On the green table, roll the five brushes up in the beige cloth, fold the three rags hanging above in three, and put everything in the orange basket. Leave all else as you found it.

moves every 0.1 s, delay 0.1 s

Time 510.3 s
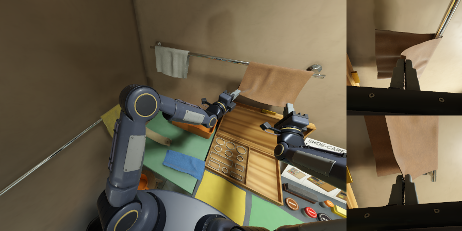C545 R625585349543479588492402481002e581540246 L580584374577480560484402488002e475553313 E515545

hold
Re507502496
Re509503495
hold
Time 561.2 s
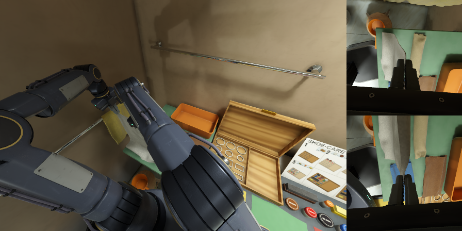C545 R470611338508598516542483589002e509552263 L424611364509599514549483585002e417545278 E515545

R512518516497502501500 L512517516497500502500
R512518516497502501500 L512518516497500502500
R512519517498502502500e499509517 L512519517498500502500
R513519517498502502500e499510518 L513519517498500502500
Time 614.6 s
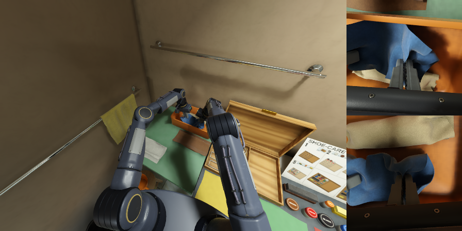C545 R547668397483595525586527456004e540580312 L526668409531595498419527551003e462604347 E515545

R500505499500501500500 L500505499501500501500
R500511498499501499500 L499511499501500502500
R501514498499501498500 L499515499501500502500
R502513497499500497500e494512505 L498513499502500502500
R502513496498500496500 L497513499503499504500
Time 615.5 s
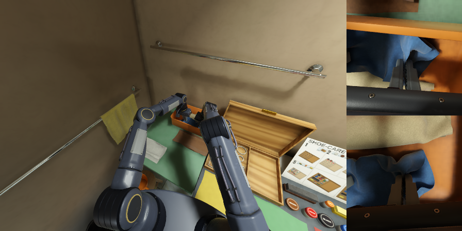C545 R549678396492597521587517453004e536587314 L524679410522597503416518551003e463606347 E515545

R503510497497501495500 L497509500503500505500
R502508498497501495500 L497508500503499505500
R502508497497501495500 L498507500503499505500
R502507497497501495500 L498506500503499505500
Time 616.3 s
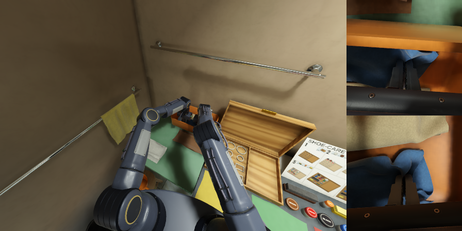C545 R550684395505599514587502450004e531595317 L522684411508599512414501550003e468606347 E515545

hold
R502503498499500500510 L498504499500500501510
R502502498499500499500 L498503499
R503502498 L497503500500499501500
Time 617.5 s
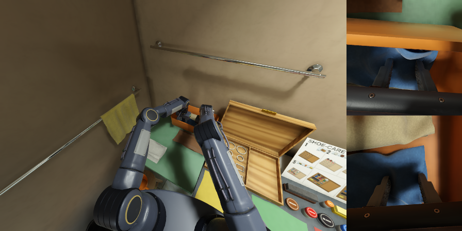C545 R555684392507599512587500450054e532594316 L519684413507599512413500550044e467606347 E515545

R505500496 L494502501
hold
hold
hold
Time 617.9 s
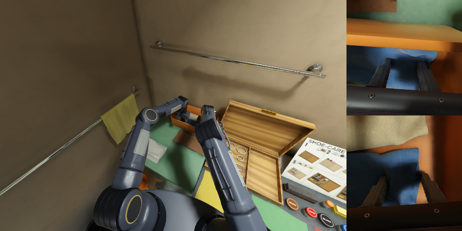C545 R556684391507599512587500450058e533592316 L518684414507599512413500550045e466606347 E515545

R501498499 L498499499
R501495499 L498497499
R500491499 L499492499
R499487498 L500487499500500500503
R500483498 L501482498500501500503
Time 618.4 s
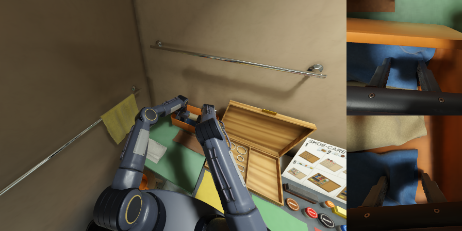C545 R556682391507599512587500450058e533591315 L517682413507599512413500549045e466605346 E515545

R500478499 L500478498
R500472498e497490496 L500472498
R499466498500500500497 L499467498500499500505e498488497
R499460498 L499460497e498485496
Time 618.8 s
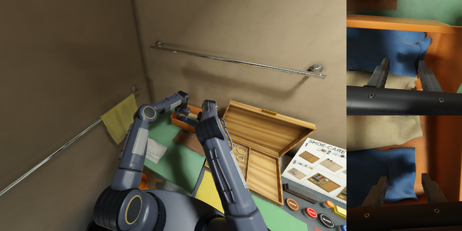C545 R556672391507599512587500450058e532587313 L517673413507599512414500550050e465600345 E515545

R499460497 L499460497e500486495
R500473498 L500472497
R501490498 L500490498
hold
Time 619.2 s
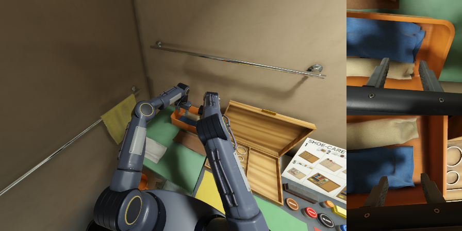C545 R556659391507599512587500450055e532580310 L517659413507599512413500550050e464594344 E515545

hold
hold
L500499498
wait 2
R497498489499500500497 L498498488
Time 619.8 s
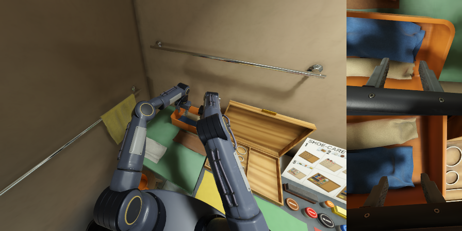C545 R556660390507599512587500450055e532580310 L517660413507599512413500550050e465594344 E515545

R494497479499500501495 L495498478499500501500
R493496472499500501500 L493497470498500502500
R494499469498500501500 L495499468
R496502463496500502500 L497501462497500502500
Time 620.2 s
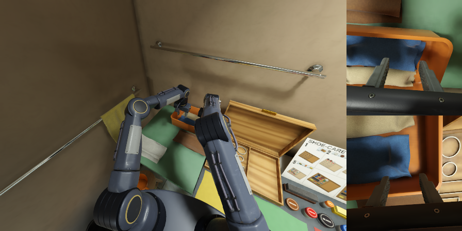C545 R554659382506599510587500450050e529575306 L515659404505599510413499549050e459588343 E515545

R497504457496500502500 L498504457496500502500
R498507457496500502500 L499507457495500502500
R498511460496500502500e496488488 L499511460496500502500e492494497
R499515469496500502500e497496495 L499515469497500502500
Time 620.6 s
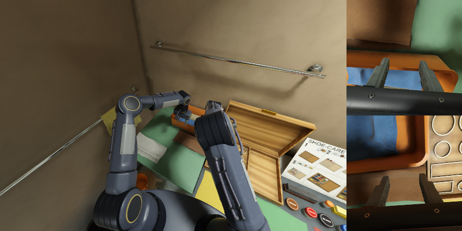C545 R553661365503600505587500450050e526566298 L514662387502600505413500549050e453581339 E515545

R499519479 L499519478497501501500
R499524485498500501500 L499524484
R500528486 L499528487498500501500
R500529489499500501500 L500528490
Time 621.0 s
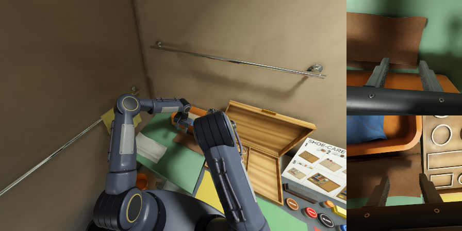C545 R552670357501600501587500450050e525565297 L514671378501600502413500550050e451581339 E515545

R500528493499500501500 L500528493499500501500
R500525497 L500525496
R500522498 L500522499
R500516499 L500516499e501513505
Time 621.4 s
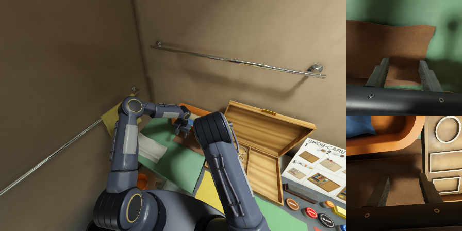C545 R552682354500600500587500450050e526570302 L514683376500600500413500550050e453586342 E515545

R500510499 L500510499
R500505499 L500505499
R500503499 L500505499
R500504499
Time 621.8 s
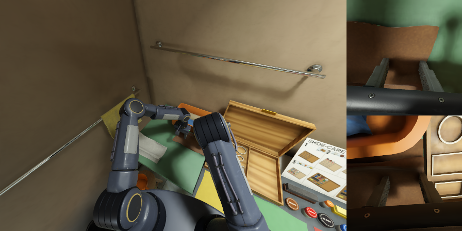C545 R552686355501600501587500450050e527572304 L514686377500600501413499550050e454589343 E515545

hold
hold
R498504500500500501494 L501505498499500500494
R497504500 L502505497
R496504501e496505502 L504505496
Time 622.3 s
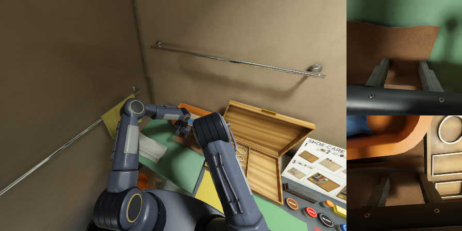C545 R552686355501600500587499450050e527573305 L514686377499600501413499550050e454589344 E515545

R496504501e496505502 L505505496
R495504501 L504505496499500499494
R496504501500500501494 L504505495
R495504501 L504505495499500499494
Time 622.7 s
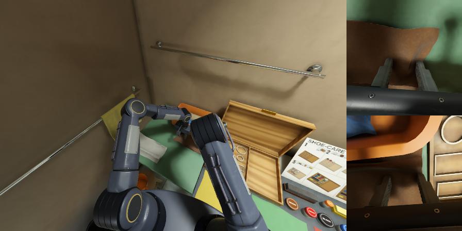C545 R551686356501600500587499450039e525574304 L515686376499600501413499550039e455589344 E515545

R495504501500500501494 L504505495
R495504501 L504505495499500500494
R496504501500500501494 L505505495
R496504500 L504505495499500499494
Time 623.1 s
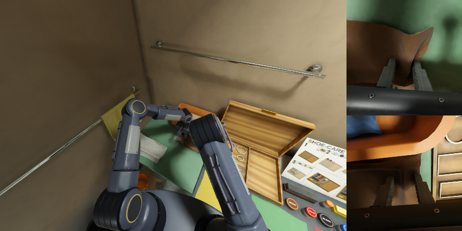C545 R550686357501600500587499450029e524574305 L516686376499600501413499549028e456589344 E515545

R495504500500500501494 L504505495
R495504501 L504505495499501499494
R495504501500500501494 L505505494
R496504501 L504505495499500500494
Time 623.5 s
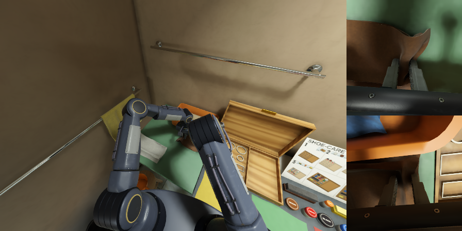C545 R548686358501600500587499450018e524575305 L518686375500600501413499550017e457589344 E515545

R497504500501500501494
L502505496499500500496
R498504499500500501496
L501505497500500500496
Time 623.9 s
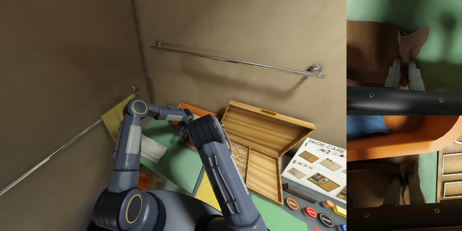C545 R548686358501600500587500450010e523575304 L518686374499600501413499550012e458589343 E515545

R499504499500500501497 L501505497
L501505497499500499497
R499504498500500500497 L501505497499500499497
L501505497499501500497
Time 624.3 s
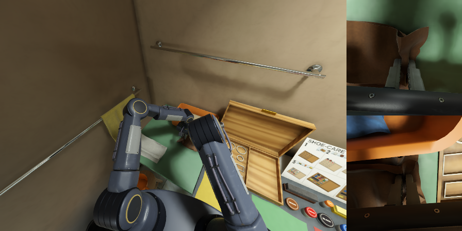C545 R547686358500600500587500450002e524575304 L519686374500600501413499549011e458589343 E515545

R500504498 L501505497499501500504
hold
hold
R500504498500500501504
hold
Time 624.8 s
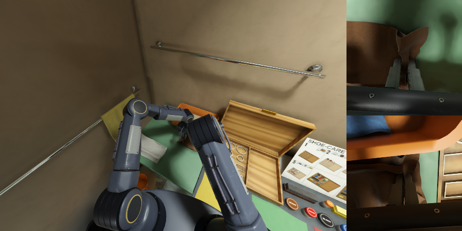C545 R547686358501600500587499450002e523575304 L519686374500600501413499550011e458589343 E515545

hold
R502503497 L501504497498500498500
R503503497 L501503497497500496500
R504503496 L501502498497500494500
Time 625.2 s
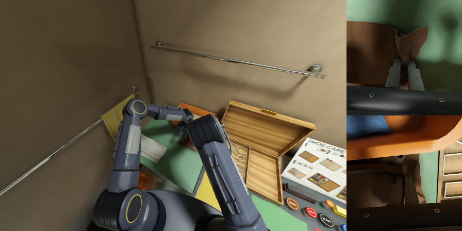C545 R547686358500600500587500451002e524575304 L519686374501600499413501550011e457589343 E515545

R504503496499501500510 L501501498497500494500
R504503496499501500506 L500500498496500494504
R505503496500500500500 L500499498495500493500
R505503496 L500499498495500492500
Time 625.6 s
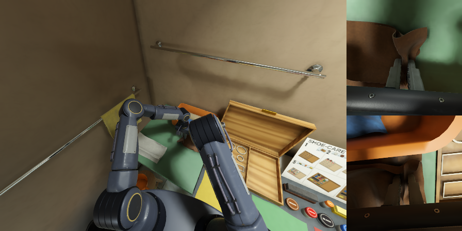C545 R548686357500600500587500450012e524574304 L519685374510599495414511550010e452590344 E515545

R505503496500500500510 L500499498496500493500
R504503496 L500499498497500495500
R506503495500500500524 L501500499498500497504
R507503494 L501500499
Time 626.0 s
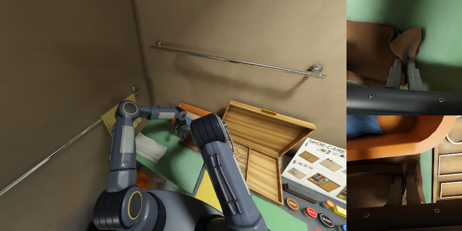C545 R550686356500600501587500450010e525574304 L518685373518598490415521549009e447593344 E515545

R507503494499500500520
R507503494 L500500499500500499500
R507503494500501500509
R506503495 L500500499499500499500
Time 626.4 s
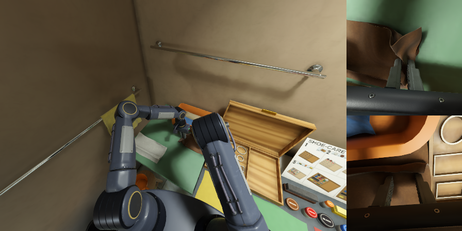C545 R552686355500600500587500451044e526573304 L518685374520597489416523549009e446594344 E515545

R505503496
hold
hold
hold
R501498498499500500503
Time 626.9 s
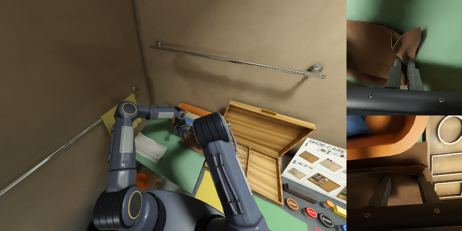C545 R553686354500600501587500450045e527572304 L519685374520597488416524549009e446594344 E515545

R499494499499500500506
R497494500
R496495501500500500505
R497498501
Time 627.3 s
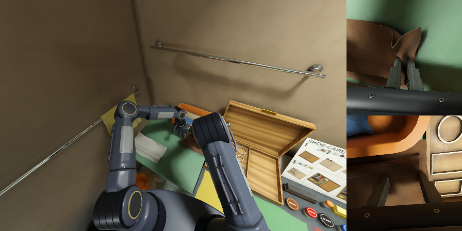C545 R552684354500600499587499450056e526572303 L518685374520597488416523549009e445594344 E515545

R498499501
R499501500
R500504499
R500507499
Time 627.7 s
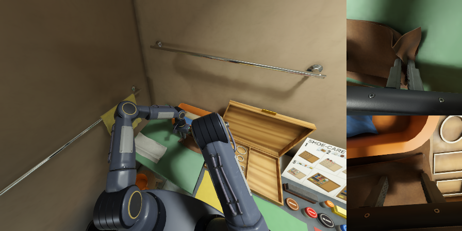C545 R551684355501600499587499450056e526572303 L518685373520597488416524549009e445594344 E515545

R500508499
R500505499
hold
R500504499500500500500 L501500499
hold
